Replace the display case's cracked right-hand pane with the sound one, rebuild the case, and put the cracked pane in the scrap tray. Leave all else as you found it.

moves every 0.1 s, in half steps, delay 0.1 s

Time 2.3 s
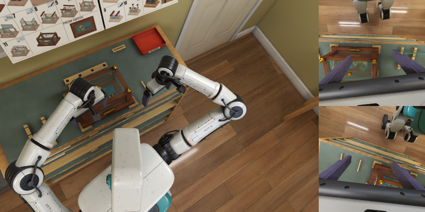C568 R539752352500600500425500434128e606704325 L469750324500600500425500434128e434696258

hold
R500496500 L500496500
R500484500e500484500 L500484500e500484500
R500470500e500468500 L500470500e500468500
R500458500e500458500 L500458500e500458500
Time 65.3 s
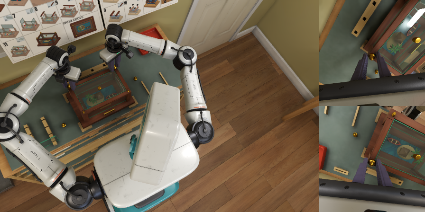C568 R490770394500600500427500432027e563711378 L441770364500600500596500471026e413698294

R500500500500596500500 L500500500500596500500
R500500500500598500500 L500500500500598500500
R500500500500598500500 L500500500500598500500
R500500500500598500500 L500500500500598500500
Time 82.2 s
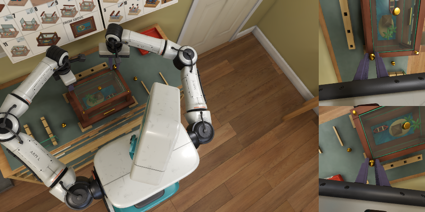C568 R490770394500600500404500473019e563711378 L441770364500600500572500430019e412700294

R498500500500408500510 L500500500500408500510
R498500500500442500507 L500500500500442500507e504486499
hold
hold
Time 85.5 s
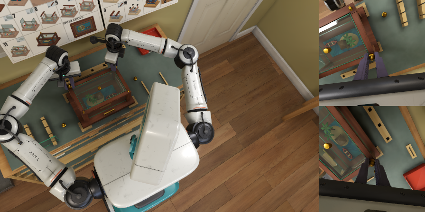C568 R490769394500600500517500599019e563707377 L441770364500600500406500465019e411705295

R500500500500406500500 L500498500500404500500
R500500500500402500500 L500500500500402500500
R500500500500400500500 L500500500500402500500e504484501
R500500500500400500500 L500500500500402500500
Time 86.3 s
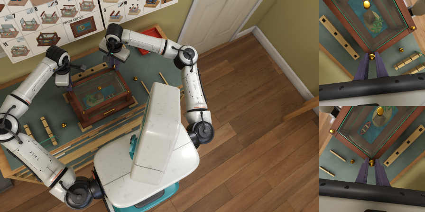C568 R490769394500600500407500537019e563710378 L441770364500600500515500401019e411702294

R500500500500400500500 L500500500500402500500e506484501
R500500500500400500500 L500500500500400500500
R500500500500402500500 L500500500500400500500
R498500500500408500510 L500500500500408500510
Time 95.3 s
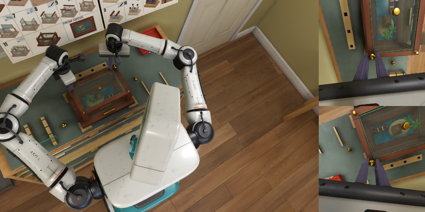C568 R490769394500600500404500473019e563711378 L441769364500600500572500431019e412699294

R498500500500408500510 L500500500500408500510
R498500500500442500507 L500500500500442500507
Re502492498
hold
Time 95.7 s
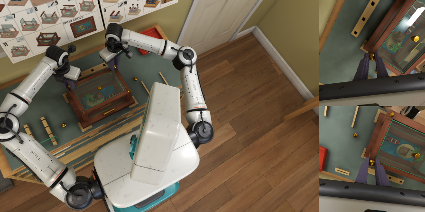C568 R490769394500600500430500428019e562712378 L441769364500600500597500476019e413698294

L500500500500500500500
hold
R502500500500506500500 L500500500500508500500
R502500500500542500500 L500500500500542500500e502498502
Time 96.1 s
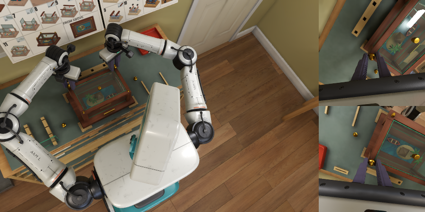C568 R490769394500600500431500427026e562710378 L441769364500600500597500477026e413698294

R500500502500580500500 L500500500500578500500
R500500500500596500500 L500500500500596500500
R500500500500598500500 L500500500500598500500
R500500500500598500500 L500500500500598500500
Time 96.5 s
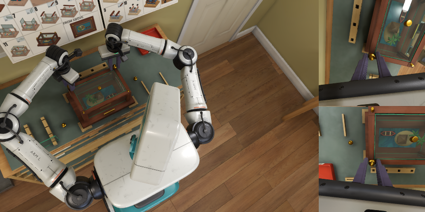C568 R490769394500600500405500469026e563710378 L441769364500600500575500434026e412700294

R500500500502598500500 L500500500500598500500
R500500500502598500500 L500500500500598500500e498506500
R500500500500600500500 L500500502500600500500
R500500500500600500500 L500500500500600500500
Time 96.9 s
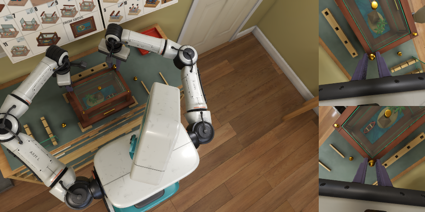C568 R490769394500600500409500541026e563709378 L441769364500600500510500401026e412702295

R500500500500598500500 L500502500500598500500
R500498500500598500500 L500500500500598500500
R500500500500598500500 L500500500500598500500e500504502
R500500500500598500500 L500500500500598500500
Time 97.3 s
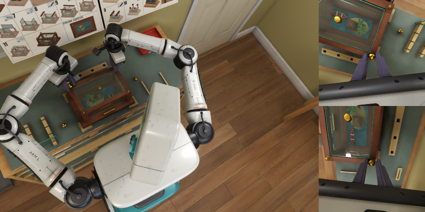C568 R490769394501600500470500596026e563708378 L441769364500600500432500426026e411705295

R500500500500592500500 L500500500500592500500
R500500500502558502500 L500500500500558500500
hold
R500500500500502500500
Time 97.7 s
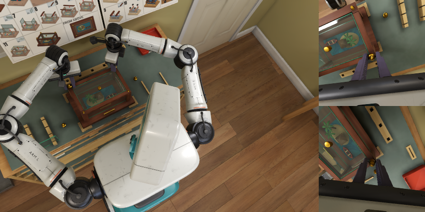C568 R490769394500600500522500598026e563707378 L441769364500600500405500470026e411706295

R500500500500500500474 L500500500500500500475
hold
hold
hold
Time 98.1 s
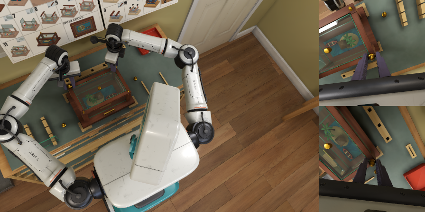C568 R490769394500600500524500597024e563707378 L441769364500600500404500471026e411706295

hold
hold
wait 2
R500500500500458498500 L500500500500458500500
R500500500500416498500 L500500500500416500500
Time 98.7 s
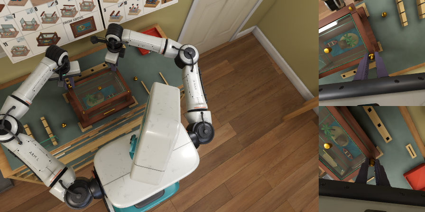C568 R490769394500600500520500598019e563708378 L441769364500600500405500467019e411706295

R500500500498402500500e498500500 L500500500500402500500e504486501
R500500500498402500500 L500500500500402500500
R500500500500402500500 L500500500500402500500
R500500500500402500500 L500500500500402500500
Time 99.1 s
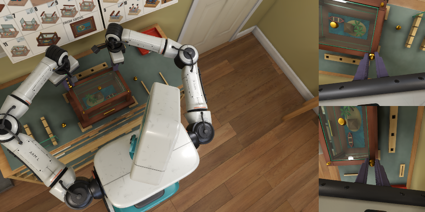C568 R490769394500600500457500590019e563708378 L441769364500600500444500417019e411704295

R500500500500402500500 L500500500500402500500
R500500500500400500500 L500500500500402500500
R500500500500400500500 L500500500500400500500e504486499
R500500500500402500500 L502500500500400500500
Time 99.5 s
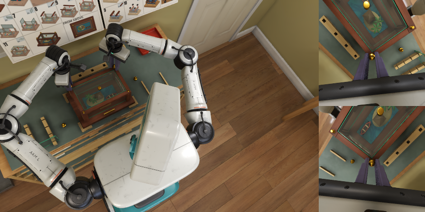C568 R490769394500600500404500528019e563710378 L441769364500600500524500403019e412701294

R500500500500402500500 L502500500500402500500
R498500500500402498500 L500500500500402500500
R498500500500400498500 L500500500500402500500
R500500500500408500510 L500500500500408500510e504484499
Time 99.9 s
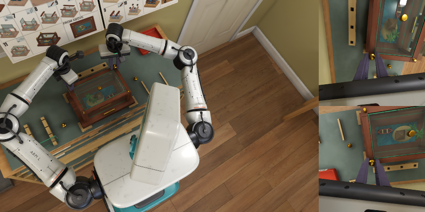C568 R490769394500600500410500456019e563711378 L441769364499600500583500445019e412699294

R500500500500442500507 L500500500500442500507
L500500500500480500500
hold
hold
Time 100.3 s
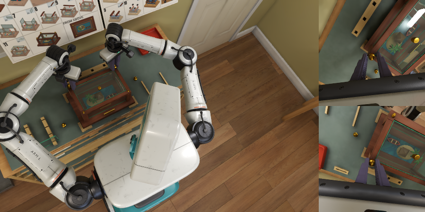C568 R490769394500600500431500427019e563711378 L441769364500600500597500477029e413697294

L500500500
hold
hold
hold
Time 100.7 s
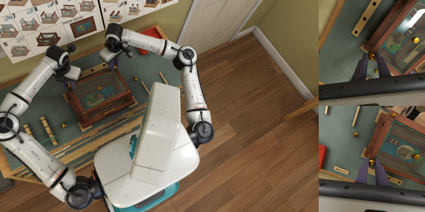C568 R490769394500600500431500428026e563711378 L441769364500600500597500477026e413697294

hold
R500500500500506500500 L500500500500506500500
R500500500500540500500 L500500500500540500500
R500500500500578500500 L500500500500578500500
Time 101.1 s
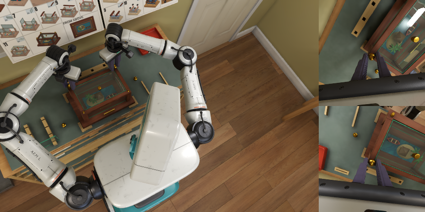C568 R490769394500600500422500437026e563711378 L441769364500600500594500465026e413698294

R500500500500596500500 L500502500500596500500
R500500500500600500500 L500500500500598500500
R500500500500600500500e502488498 L500500500500598500500
R500500500500598500500 L500500500498600500500
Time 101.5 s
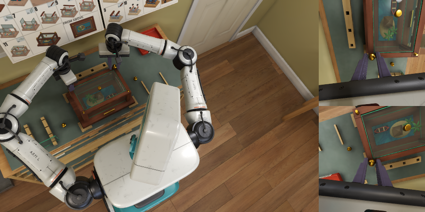C568 R490769394500600500400500506026e563710378 L441769364500600500546500411026e412701294

R500500500500598500500 L500500500500600500500e500504502
R500500500500598500500 L500500500500598500500
R500498500500598500500 L500500500500598500500
R500500500500598500500 L500500500500598500500
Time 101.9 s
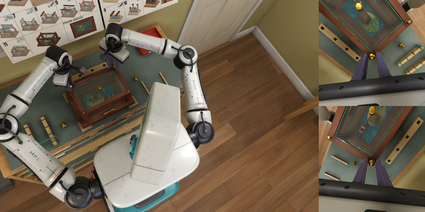C568 R490769394500600500430500572026e563708378 L441769364500600500473500404026e411703295

R500500500500600500500 L500500500500598500500
R500500500502600500500 L500500502500600500500
R500500500502598500500 L500500500500600500500
R500500500500592500500 L500500500500592500500e500502500
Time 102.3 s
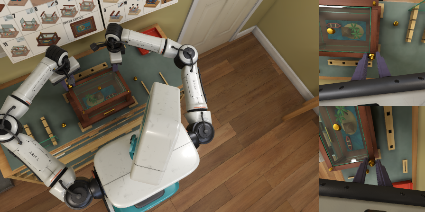C568 R490769394500600500498500600026e563707378 L441769364500600500414500448026e411706295

R500500500500558500500 L500500500500556502500
L500500500500520502500
hold
R500500500500500500474 L500500500500500500475
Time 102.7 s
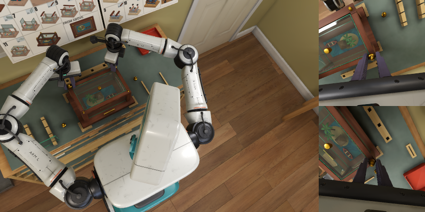C568 R490769394500600500523500597026e563707377 L441769364499600500404499472026e411705295

hold
hold
hold
hold
hold
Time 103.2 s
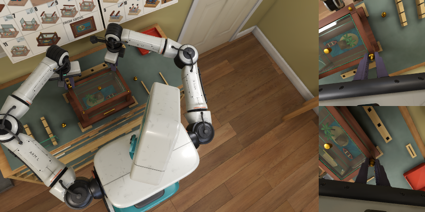C568 R490769394500600500524500597019e563707377 L441769364499600500404499472019e411705295

R500500500500492500500 L500500500500492498500
R500500500500458500500 L500500500500458500500
R500500500500422500500 L500500500500422500500
R500500500500404500500 L500500500500404500500
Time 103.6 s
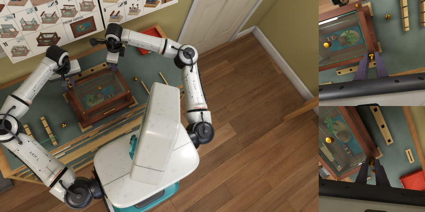C568 R490769394500600500502500600019e563707378 L441769364499600500413499452019e411705295

R500500500500402500500 L500500500500402500500
R500500500500402500500e500500500 L500500500500402500500e502488498
R500500500500402500500 L500500500500400500500
R500500500500400500500 L500500500500400500500
